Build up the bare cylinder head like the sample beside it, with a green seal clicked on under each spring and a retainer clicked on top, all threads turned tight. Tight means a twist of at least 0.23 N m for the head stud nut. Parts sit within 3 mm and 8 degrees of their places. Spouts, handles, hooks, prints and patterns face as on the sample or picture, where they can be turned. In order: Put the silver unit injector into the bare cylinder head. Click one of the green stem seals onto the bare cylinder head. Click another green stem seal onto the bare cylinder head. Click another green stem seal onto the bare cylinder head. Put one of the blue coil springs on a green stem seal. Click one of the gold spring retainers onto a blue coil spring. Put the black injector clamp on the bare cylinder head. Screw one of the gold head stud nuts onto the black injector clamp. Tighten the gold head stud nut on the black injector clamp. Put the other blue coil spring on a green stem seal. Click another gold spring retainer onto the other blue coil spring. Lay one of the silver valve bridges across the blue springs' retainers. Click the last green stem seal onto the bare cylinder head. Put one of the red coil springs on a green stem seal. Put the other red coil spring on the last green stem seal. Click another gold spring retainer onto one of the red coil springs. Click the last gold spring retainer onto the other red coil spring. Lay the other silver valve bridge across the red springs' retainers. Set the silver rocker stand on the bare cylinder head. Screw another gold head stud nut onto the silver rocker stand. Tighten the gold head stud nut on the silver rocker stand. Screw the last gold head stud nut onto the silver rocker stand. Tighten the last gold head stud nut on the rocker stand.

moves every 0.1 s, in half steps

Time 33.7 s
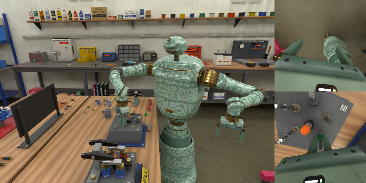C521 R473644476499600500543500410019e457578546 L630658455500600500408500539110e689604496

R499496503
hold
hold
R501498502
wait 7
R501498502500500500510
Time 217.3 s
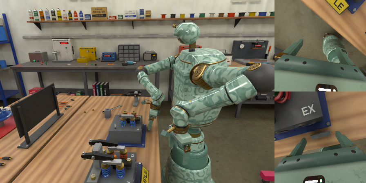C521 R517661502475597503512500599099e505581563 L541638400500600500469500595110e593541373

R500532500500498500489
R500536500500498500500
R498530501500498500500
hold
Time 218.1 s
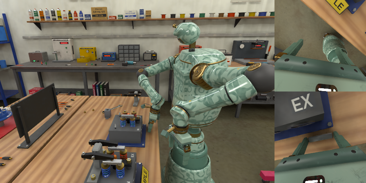C521 R516668502475597503510500600077e506586563 L541638400500600500469500595110e593541373

R501500502500500500460
R501500502498500501490
R500500500500500500490
R500500500500500500490
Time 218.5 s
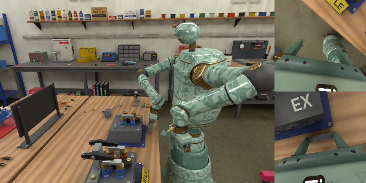C521 R516668502475597503510500600077e506586563 L541638400500600500469500595110e593541373

hold
hold
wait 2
R502482499
R502460499499502498500
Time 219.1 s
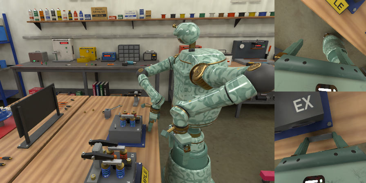C521 R517667502475597503510500600077e506585563 L541638400500600500469500595110e593541373

R500436496499516498500e486448492
R498420497500532500500e485436483
R494412494500550500500e490444483
R490412495500562500500
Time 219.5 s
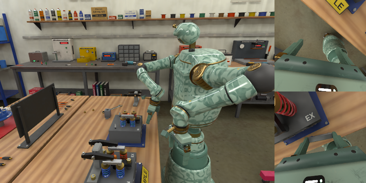C521 R515650501477597508536501593077e503575561 L541638400500600500469500595110e593541373

R484414493500568500500
R480416494500568500500
R474418492500568500500
R467422492501566502500
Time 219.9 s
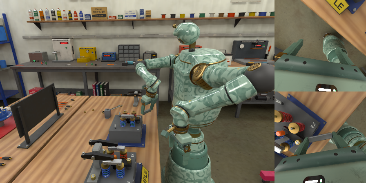C521 R511633500483597518576501565077e503567560 L541638400500600500469500595110e594541373

R457426491501568502500
R449434489500568500500
R439452488500566500500
R428472490500566500500
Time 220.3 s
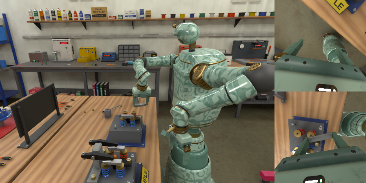C521 R499621497494597524598501521077e503561557 L541638400500600500469500595110e594541373

R422494491500560500500
R423512493501548502500
R437524496501528502500
R454524498
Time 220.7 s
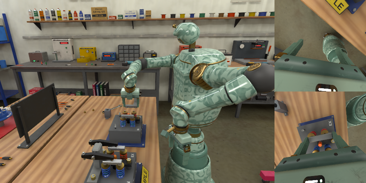C521 R485623496501597526600501491077e504563552 L541638400500600500469500595110e594541373

R476520498
R493516500
R500510500
R501506502
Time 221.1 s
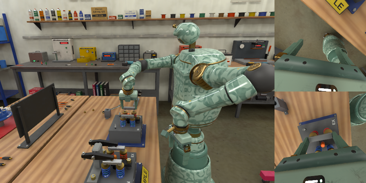C521 R482626496500597526600502492077e504565551 L541638400500600500469500595110e594541373

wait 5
R502498499
hold
R503496501
hold
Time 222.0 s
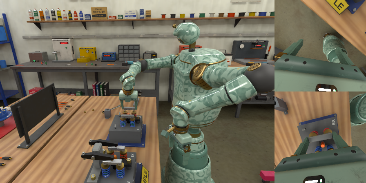C521 R483627496500597526600502492077e504565551 L541638400500600500469500595110e594541373

hold
R500500500
R499500503
R499502503
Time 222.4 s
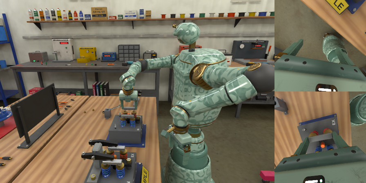C521 R483627496500597526600502492077e504565551 L541638400500600500469500595110e594541373

R501504502499502503500
R500508500
R500508500500500500500
R500508500
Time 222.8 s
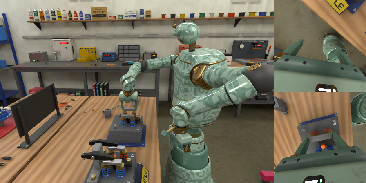C521 R482629496500597525600502492077e504566551 L541638400500600500469500595110e594541373

R503508501
hold
R501500502
hold
hold
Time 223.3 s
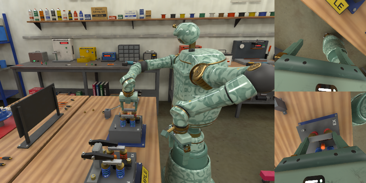C521 R483630496500597525600502492077e504567552 L541638400500600500469500595110e594541373

R500500500500500500510
R500500500500500500508
hold
R503498501
R502494499
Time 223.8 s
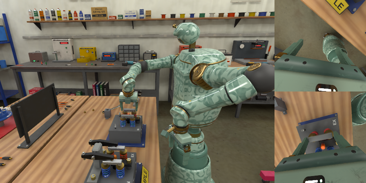C521 R483630496500597525600502492085e504567551 L541638400500600500469500595110e594541373

R501478497
R501462502
R505462535498500501497
R507472573496500500500
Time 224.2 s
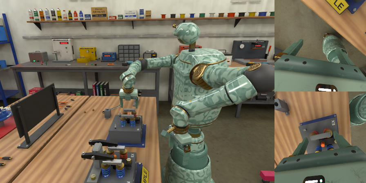C521 R483624498499597525600503492084e503563554 L541638400500600500469500595110e594541373

R509486602495502499496
R508496612493502500494
R509504614493502500500e508516629
R510508616493502500497
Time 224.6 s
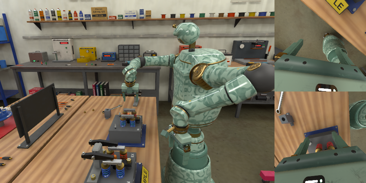C521 R485622520499598520600502491076e503564580 L541638400500600500469500595110e594541373

R510510616495502499500
R511512618496500500496
R510512616494500501500
R510512616493502500497
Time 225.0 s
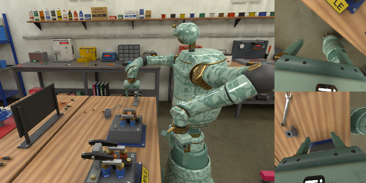C521 R487625544499599515600502490069e510566605 L541638400500600500469500595110e594541373

R509512614495502499500
R509514614495502499496
R509514611493502500500
R511514613494502501497
